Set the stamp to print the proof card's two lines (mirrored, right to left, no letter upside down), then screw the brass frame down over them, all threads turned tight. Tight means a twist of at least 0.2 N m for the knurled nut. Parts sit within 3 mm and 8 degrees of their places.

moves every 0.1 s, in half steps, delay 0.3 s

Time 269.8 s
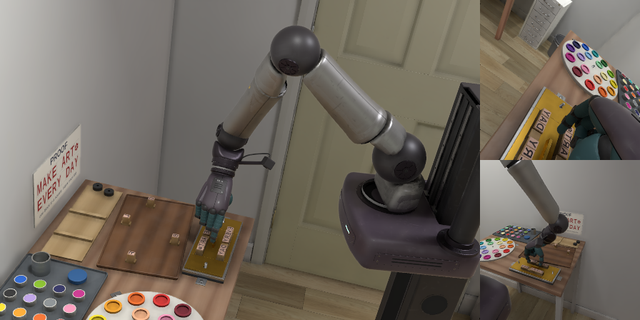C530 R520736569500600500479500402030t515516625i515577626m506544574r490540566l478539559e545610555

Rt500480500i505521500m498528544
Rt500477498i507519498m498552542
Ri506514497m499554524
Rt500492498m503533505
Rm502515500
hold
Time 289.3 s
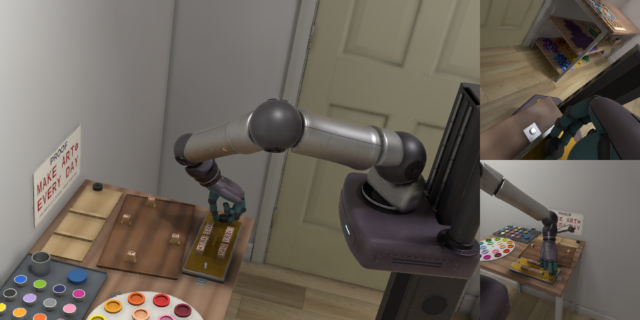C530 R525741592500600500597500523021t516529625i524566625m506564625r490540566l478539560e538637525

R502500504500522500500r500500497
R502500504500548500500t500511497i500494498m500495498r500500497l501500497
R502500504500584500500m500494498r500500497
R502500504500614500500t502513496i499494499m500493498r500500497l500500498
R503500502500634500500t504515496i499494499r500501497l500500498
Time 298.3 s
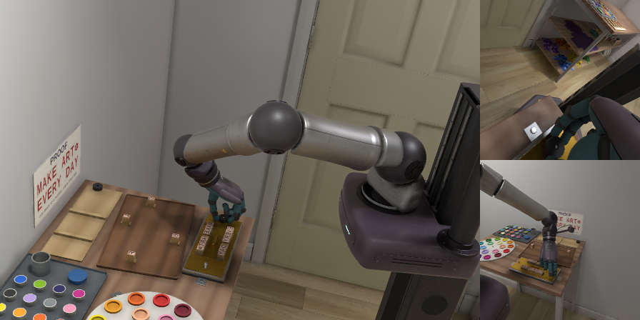C530 R525741592500600500597500524021t515530625i524567625m506565625r490540566l479539559e538638524

R502500504500548500500t501515495i499491498r500500497
R502500504499584502500r500500497l500500498
R502500504499614502500t503516495m499492497r500500497l500500498
R502500504499634502500
R502500504497644500500t504516495r500501497l500501498
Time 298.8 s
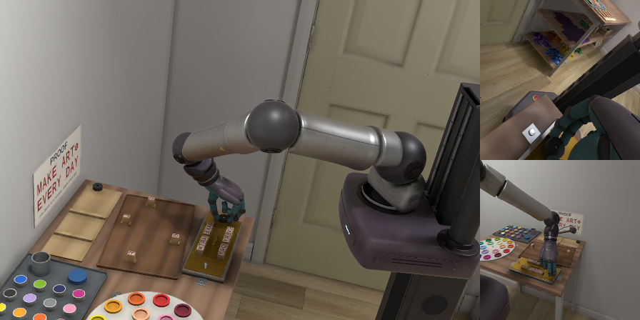C530 R525742592500600501600500509018t513531624i524564625m506563625r490540561l479539555e537638526

R503500502497646500500
R503498502497646500500
R503498502499646502500t505516495r499501499l500501499
R503498502499646502500
R503500502499646502500e507470543
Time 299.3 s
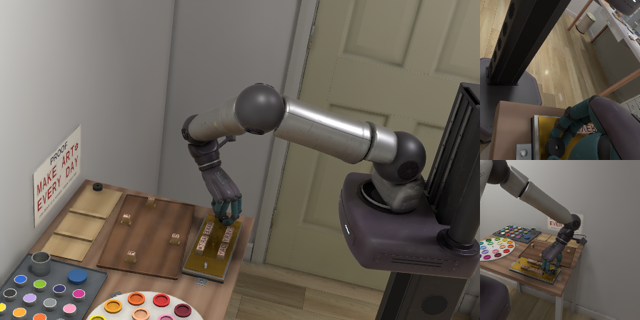C530 R525742593500600501574501433018t513531624i524564625m506563625r491541558l479540552e531639544

R504500501497648500500r500501499l500501499
R504498501497648500500
R504498501499648502500
R504498501500646500500e523452480
R504498498500646500500
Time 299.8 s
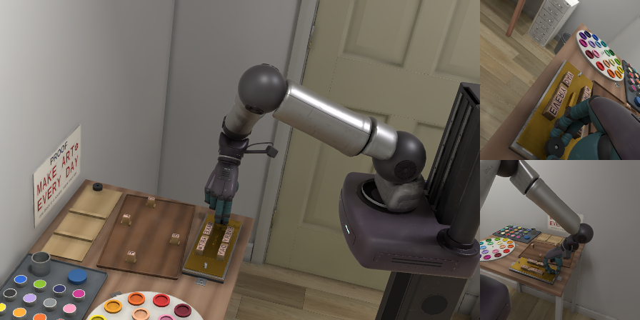C530 R525742593500600500472500404018t515531624i524564625m506562625r490542556l478542551e532633555

R504498498500646500500
R504498498499646502500e536456427
R504498498499646502500t502516495m500495498r500501500
R501498498500646500500
R501498498502646501500e555474379
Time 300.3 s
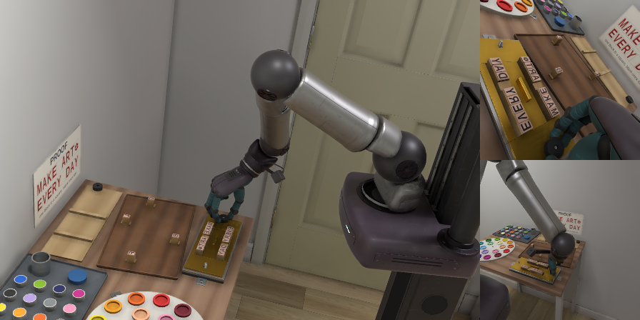C530 R525742593500600500403500474018t515530624i524564625m506562624r490542556l478542551e536623552

R501498498502646501500
R501498498502646501500
R500498497499646502500
R500500497499646502500e537554382
R498500496499646502500
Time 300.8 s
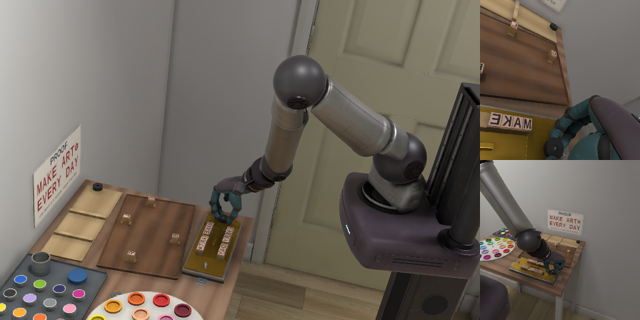C530 R525742593500600501427500568018t515529624i524563625m506561624r490543556l478542551e546616532

R498498496500644500500
R497498498500644500500e473574477
R498498499500644500500
R497498500500646500500
R499498502500646500500
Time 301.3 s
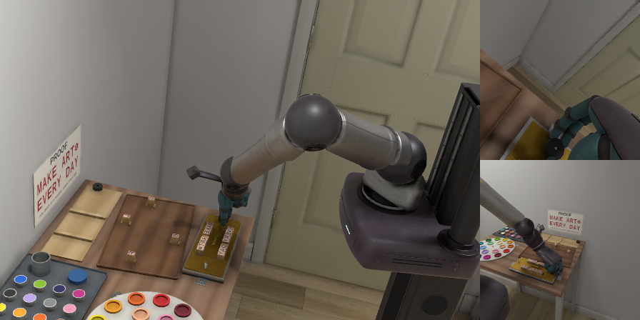C530 R525742593500600500520500598018t514529624i524563625m506561624r490543556l478542551e552626511

R498498503498646499500
R498498503498644499500
R499498504497644500500
R499498504497644500500
R501498506497642500500t503512497i499494498m500496499
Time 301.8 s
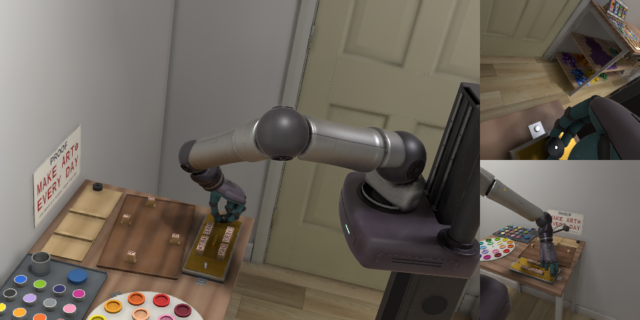C530 R525742592499600501594500534018t514530624i524564625m506562624r490543556l478542551e541637518

R501498506497622500500t501504499i500498499m500499499e473504591
R502498504498596499500t500499500i500501500m500501500
R502498504500560500500t500497500i500503500m500503500
R502498504500532500500t501497500i500504500m500503500
Ri500503500
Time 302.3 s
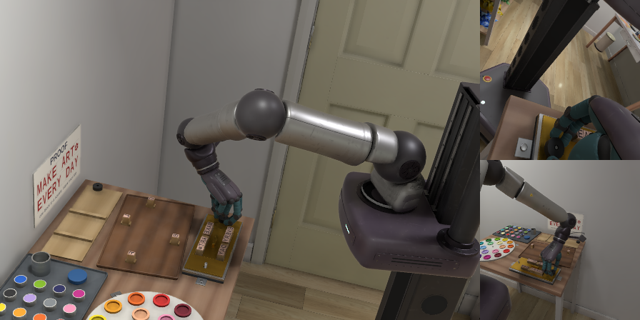C530 R525742593500600500582500443019t514530624i524565625m506563625r490543556l478542551e532640540

hold
Rt500499500m500502500r500499502l500499501
Rr500497503l501498505
R500500500500488500500t501499500r500498506l500499504
R501500498500466500500r500499504l501498504
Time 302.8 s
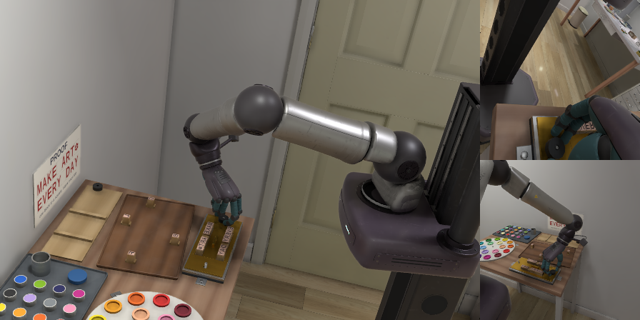C530 R525742593500600500569500428026t514526624i524568625m506566625r490543556l478542551e531640545

R501498498500432500500l500499504
R501496498500398500500m501501500r500500502l501499504
R501494498500372500500r500500502e528498408
R501494498500360500500r500500502
R501494498500354500500r500500502
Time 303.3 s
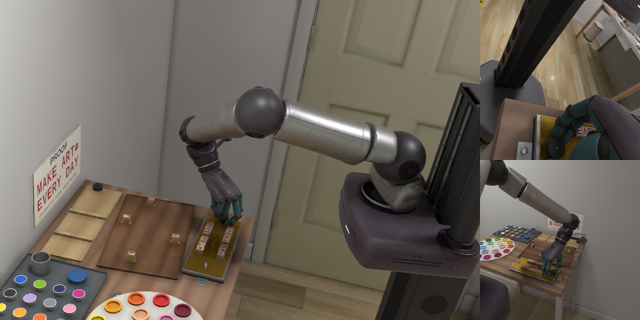C530 R525742593500600500583500445028t515525624i524568625m506568625r490540562l478539557e531640542

R501494498501352498500r500500502
R501494498501352498500e569470397
R501494498503352500500
R503496500503354500500
R504496501502354501500
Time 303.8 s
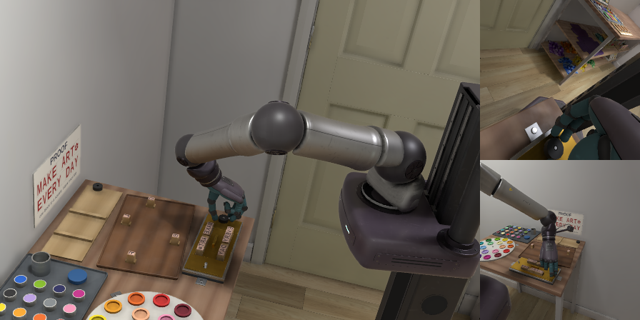C530 R525741593499600500592501539028t515525624i524568625m507569625r490540565l479539559e539637523

R504498501503352500500
R504498501502352501500
R504498501503352500500
R503498502502354501500
R503498502502354501500e461448626
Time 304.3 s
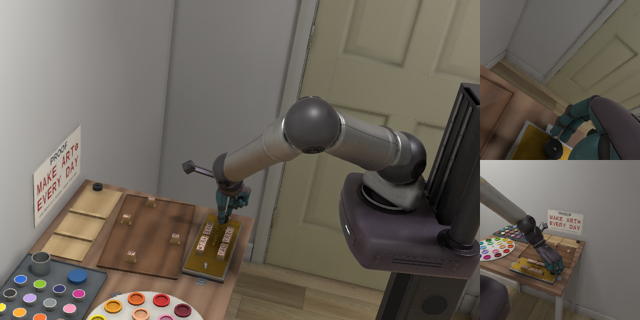C530 R525740593500600500514500599028t515525624i524568625m507569625r490540566l479539559e552627510

R503498500499352502500e451468639
R505498496497352500500
R505498496496352502500e450506638
R507498498496354502500
R507500500497354500500e457532608
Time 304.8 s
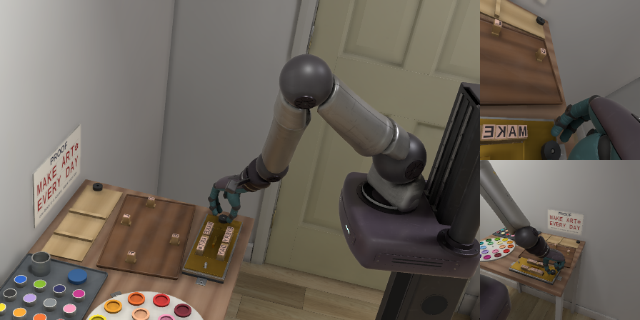C530 R525740593501600502422500562029t516525624i524568625m507569625r490540566l479539559e548614529

R507500500497354500500
R508500503497354498500
R506498505497354498500e469548550
R506498505498354499500e471552531
R505498506498354499500e471554511
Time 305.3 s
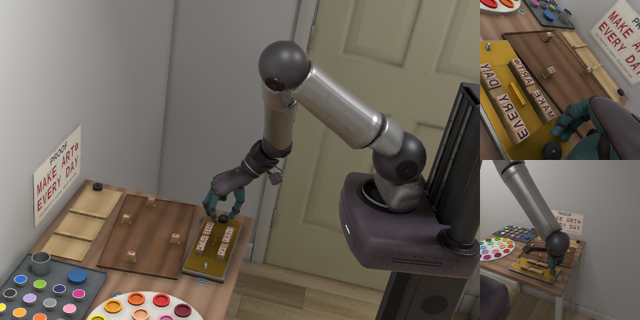C530 R524740592500600502407500464029t515525624i524568625m507569625r490540566l479539559e540618552

R504500505498354499500
R502500504500354497500
R502502501500354497500
R502502501501354498500
R500504500500354500500
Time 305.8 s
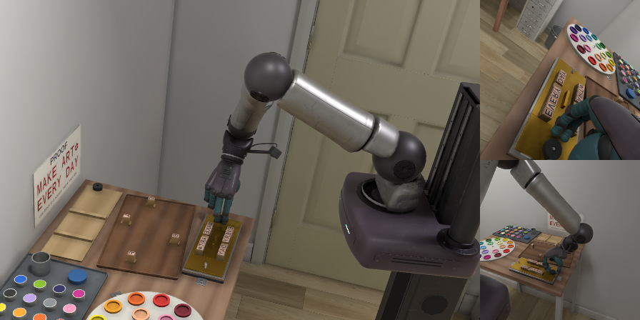C530 R525740593499600501483500401029t515525624i524568625m507569625r490540566l479539559e534627558

R500504500500354500500
R500504500501354498500
R501502498501366498500t500504500i500496500m500496500
R501502498501388498500
R500500500501422498500t500504500i500496500m500496500
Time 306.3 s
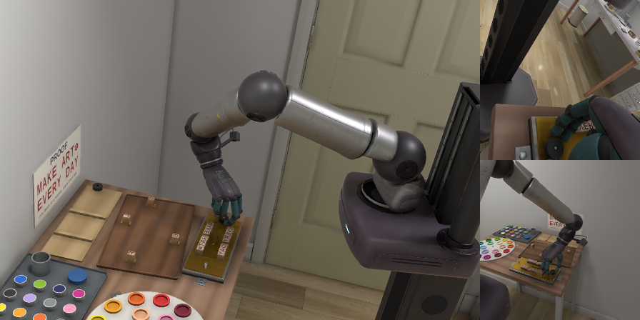C530 R525741593499600500576501435029t515525624i524568625m507569625r490540566l479539559e532634549

R500500500500456500500t500503500i500495500m500496500
Rt499499500i499500500m500501500
R502500501500494500500t500511497i499495498m499496498r500500499l500500499
Rt501524492i498488496m499490496r500500497l500500498
Rt503532487i498483494m499485494l501500497
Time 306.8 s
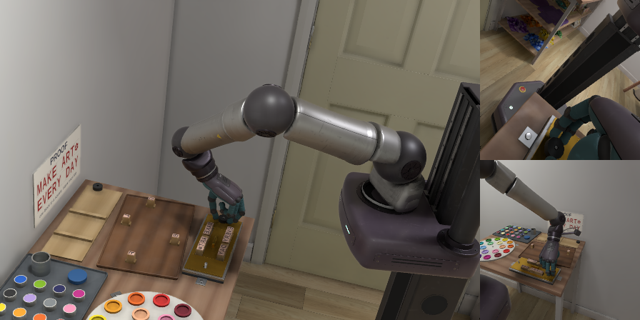C530 R525741592500600500600500493021t516528624i524564626m507565625r490540566l479539559e535635535

R502498501500504500500t502530487r500500497
R502498501500522500500t502530487i497483494m500485494r500500497l501501497
R502498501500548500500
R503500502500582500500r500500497l500500498
R503500502499610502500l500500498
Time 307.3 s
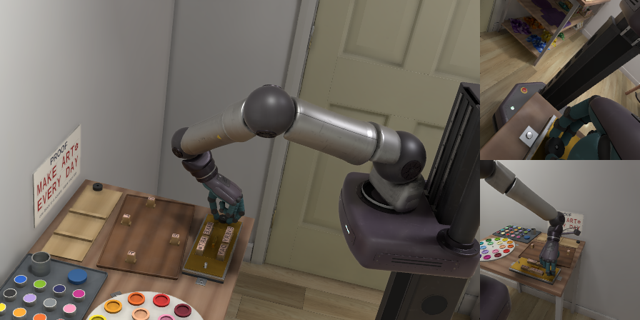C530 R525742593500600500600500494017t516531624i524563625m506564624r490540563l479539556e535635534

R503500502499628502500m498484493r499501497l500500498
R502498501499636502500
R503498500499638502500
R503498500499638502500t504531487i498485495r500501499l500501499
R503498500499638502500
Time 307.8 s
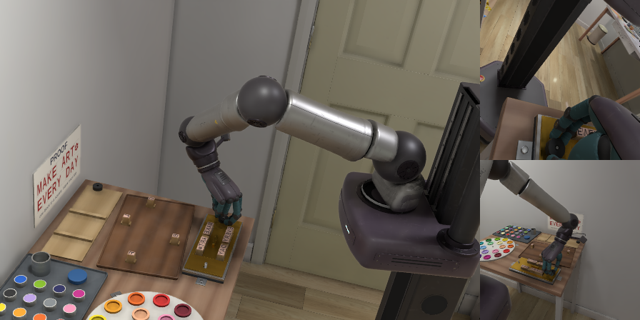C530 R525742593500600501575501434017t515531624i524563625m506564625r490541558l479540553e532635545

R503498500499638502500
R502498501499638502500r500501499l500501499e515464524
R502498501499640502500
R502498501500640500500
R501498498500640500500
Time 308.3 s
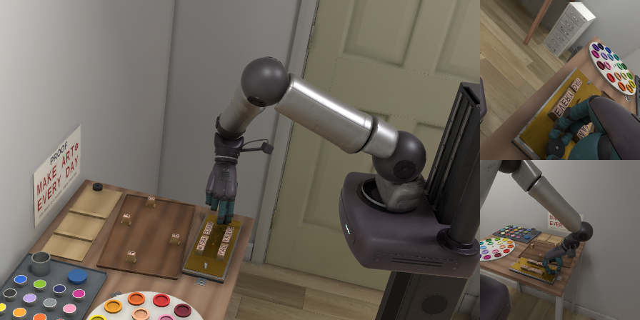C530 R525742593500600501488500401017t515531624i524562625m505564625r490542557l478541551e533630558

R501498498500638500500e526458467
R501498498499638502500
R500498500500638503500
R500498500502638501500e534466413
R500498500502638501500
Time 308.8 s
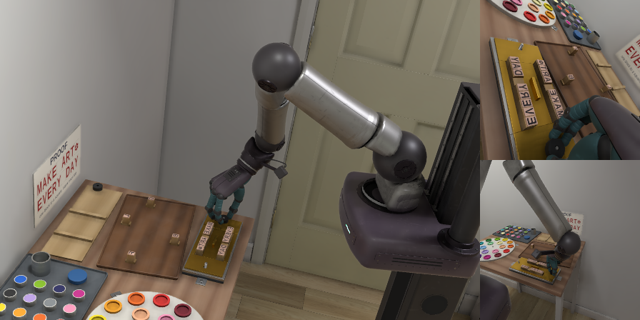C530 R525742593500600500415500447017t515531624i525562625m505563625r490542556l478542551e537621557

R502498501502638501500e545484376
R502498501502638501500t505531486i497485494r500501500
R502498501500640500500
R500498500500640500500
R501498498500640500500
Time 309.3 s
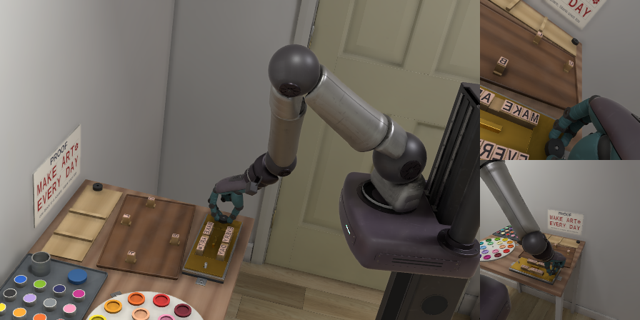C530 R525742592500600500408500540017t515531624i525562625m505563625r490542556l478542551e544615541

R500498497500638500500e527584372
R500498497500634500500
R498498499500614500500
R498498499500592500500
R500498500500572500500
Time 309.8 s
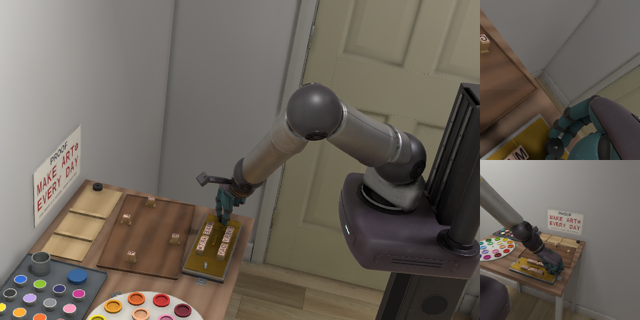C530 R525742593500600500483500599017t516530624i525562625m505562624r490543556l478542551e552622514

R500498500500564500500
R502498501500562500500t506524491i496488495m501489495r499500499
R502498501500562500500t507524491i496487495m501488495
R502498501498562499500t508527490i496486495m500486494
R503498500498562499500t509530487i497484494m499484493
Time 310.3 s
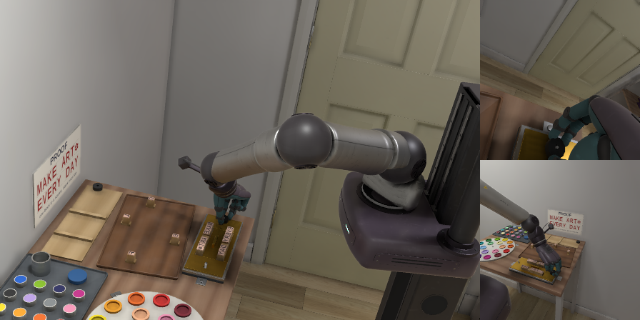C530 R525742592499600500548500588016t512532623i525562625m505563625r490543556l478542551e550634508

R503498500498562499500
R503498500498562499500t510530487
R503498500500562500500i495483493
R503498500499558502500
R503498500499544502500
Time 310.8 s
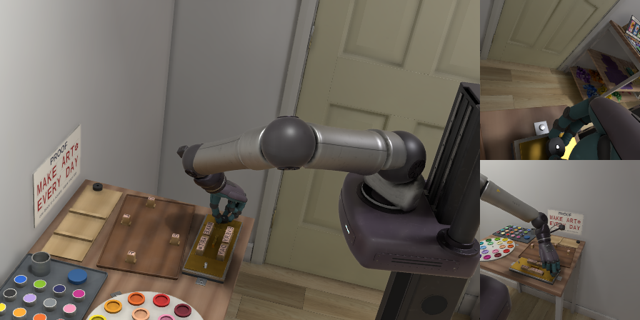C530 R524742592500600501583500556016t511532623i525562625m505564625r489543555l478542551e544639513

R504498498t513530487
hold
hold
Rt515530487m501484493
hold
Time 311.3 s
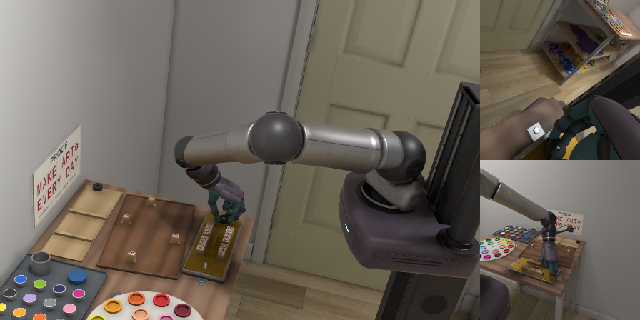C530 R524742593500600501596500529016t510532623i524562625m505564625r489543555l478542551e539641520

R502498501500500500500
Rt516530486
hold
hold
hold
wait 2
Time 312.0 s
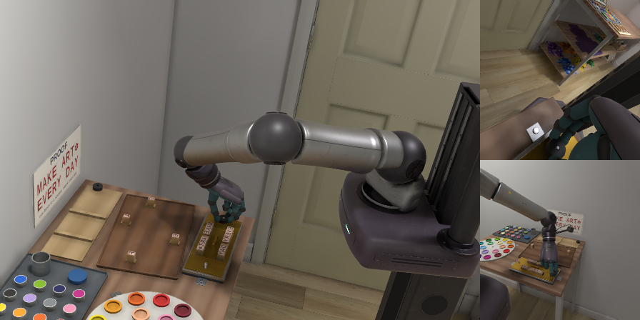C530 R525742593500600501596500528016t512532623i524562625m507564625r489543555l478542551e538641520

Rt515531486m499483492
Rt511522492i497488496m499488495
R503498500t503507499i499496499m500496499
R504496498t500499500i500501500m501501500
Rt500497500i500503500m501503500
Rt501494500i499506500m500505500r500500501
R503498500497502500500t502493500i499506500m500506500r500499502l500499501
Rt502496500i499505500m500502500r500498506l501498505
Ri500502500r500499504l500499504
R502500501500500500500r500499506l501499506
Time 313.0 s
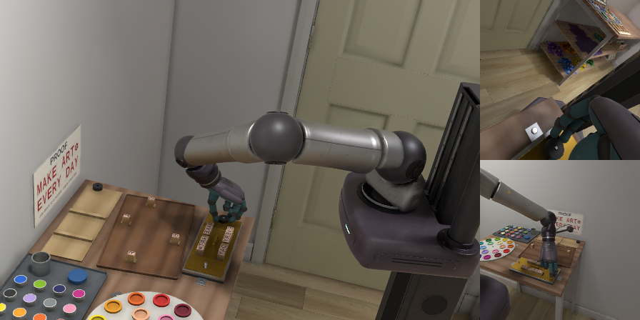C530 R525741593500600501596500528025t512528624i524566625m507568625r490543556l478542551e539641520

R502498501i500499500r500499505
Rt501500501l501499504
R502496501r500500502
R502494501l500500501
R502488501
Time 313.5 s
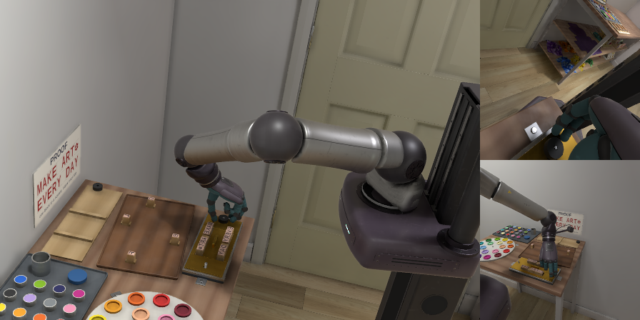C530 R525741592500600500596500527032t514523624i524570625m507570625r490540564l479539558e539641520

R499478502
R492468504500494500500
R478464509500484500500
R447472517500466500500
R414482527500444500500
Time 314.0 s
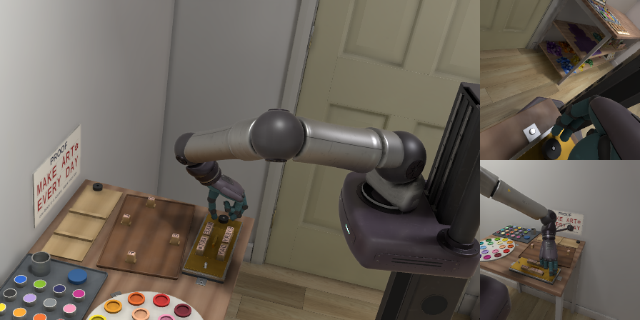C530 R525739592500600500596500527031t515524625i523570625m507570625r490540566l478539560e539640520

R381490537500424500500
R360496541500410500500
R348498544500402500500
R344498546502398501500
R342498548502398501500
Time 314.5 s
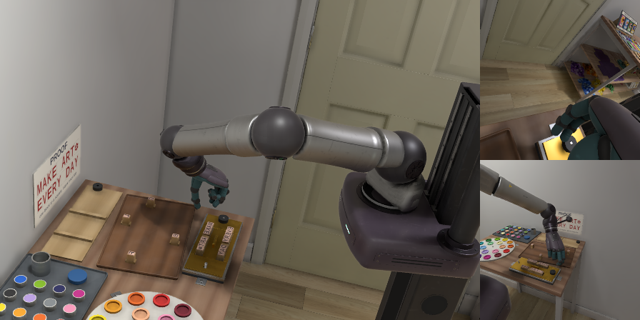C530 R513735596500600500585500552031t515524625i523570625m507570625r490540566l478539560e539639521

R341498547500396503500e474518548
R341498547500396503500
R341500547500396503500
R342500548500398503500
R348504547500402503500
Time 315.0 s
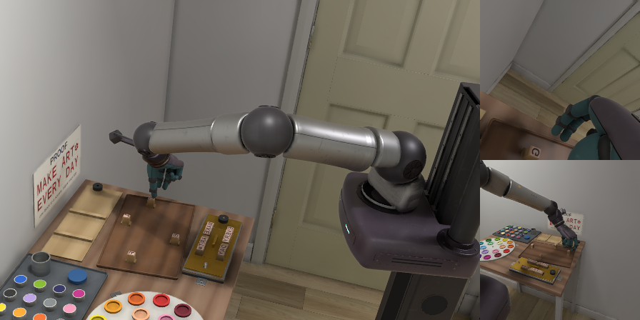C530 R478735606501600500525500597031t515524625i523570625m507570625r490540566l478539560e535642527

R367512542500414503500
R395522535500430503500
R432526523500454503500
R462522514500474503500
R485516506
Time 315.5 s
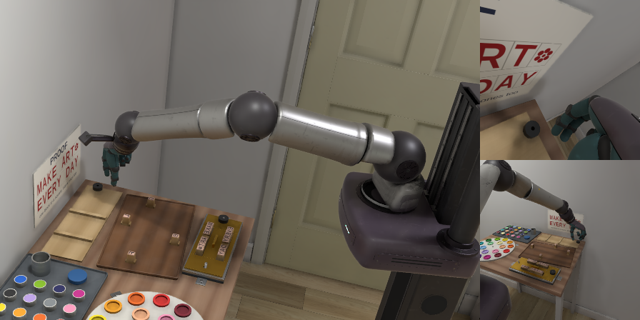C530 R447736615501600500459501591031t515524625i523570625m507570625r490540566l478539560e529645547

hold
R500502500
hold
hold
hold
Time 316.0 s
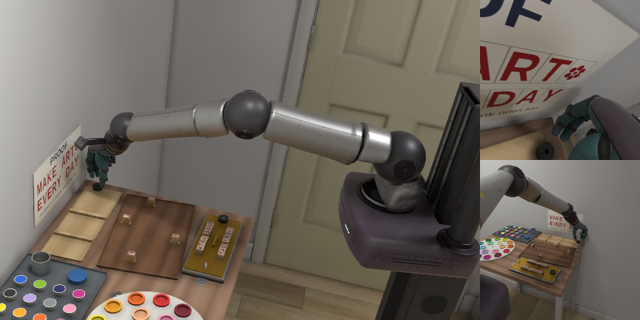C530 R440740618500600500445500583031t515524625i523570625m507570625r490540566l478539560e527649556

hold
R503498500
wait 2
R501500498
R502508497
R502518494
R502524497
R502524497
R503518500
R502512501t500506500i500496500m500495500
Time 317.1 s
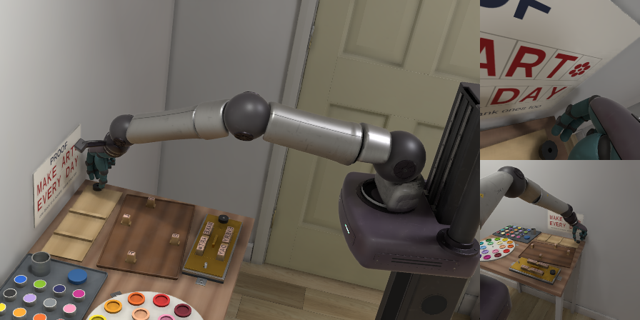C530 R440741617500600500445500584031t515524625i523570625m507570625r490540566l478539560e527650556

R502508501
R502506501t500506500i500496500m500495500
Rt500505500i500496500m500495500
Rt500500499i500496500m499500500
Rt500500499i500498500
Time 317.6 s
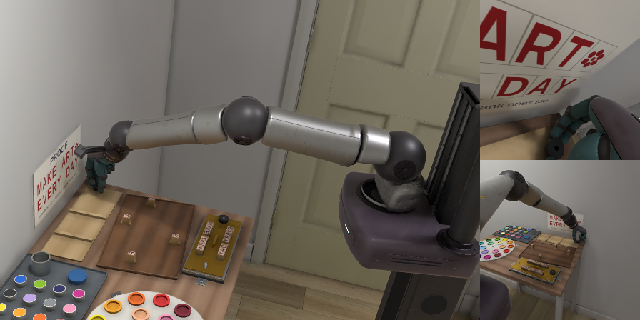C530 R440745617500600500445500583023t515528625i523566625m507566625r490540566l478539560e526652556

Rt500509497i500498499m500496498
Rt501516496i499496498m500493497r500500497l501500497
R503496500m500493498
R503482500500498500500t501513497i499495499r500500497
R504464498500496500500r500500497l501501497
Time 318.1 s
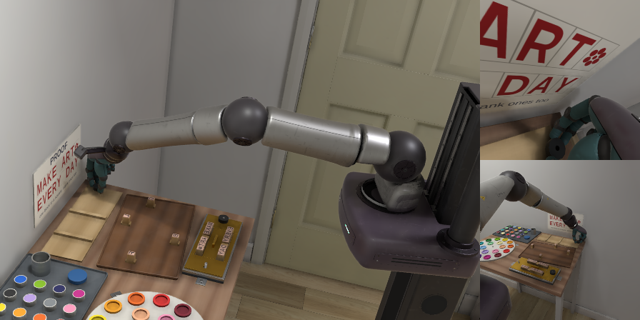C530 R440745617500600500445500584021t515529624i524564625m506565625r490540566l478539560e526653556

R513446490500482500500m500492497
R525436481500462500500r500500497l500500498
R543446467500436500500t501512497r500501497l500500498
R557464455500414500500
R564482443498400499500
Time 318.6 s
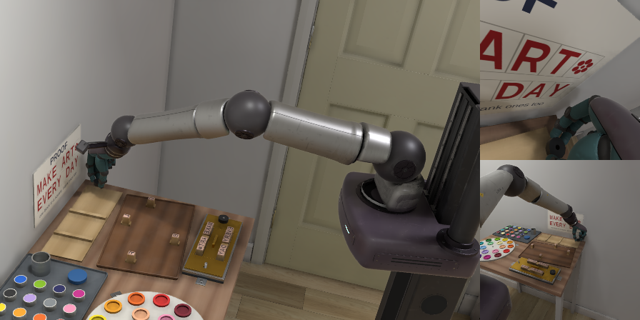C530 R440741616500600500443500582019t515531624i524564625m506565626r490540561l479540555e527649556

R563490437500394500500t501514496i499494498m499492497r500501498l500501498e576406684
R563492435499392502500t501516496i499493498m499491497e585446701
R564492436499388502500t501517494m499490496e591484706
R567492435498384503500m500490496r500501499l500501499e594518700
R567490435498380503500e588544678
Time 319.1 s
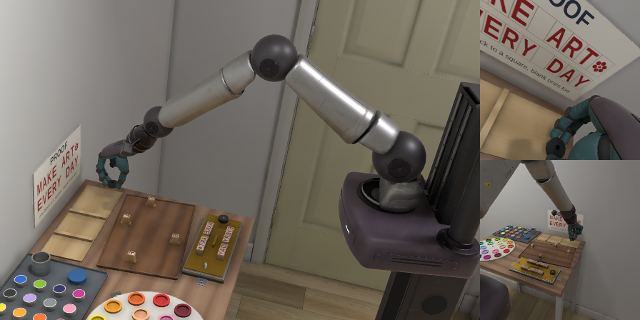C530 R452735606502600500405502532018t515531624i523564625m506565625r490542557l479540552e537623575

R570490435498380503500t501516495i499492498
R571494436496378502500
R574496436497378500500
R574498436497378500500
R575500434498378499500
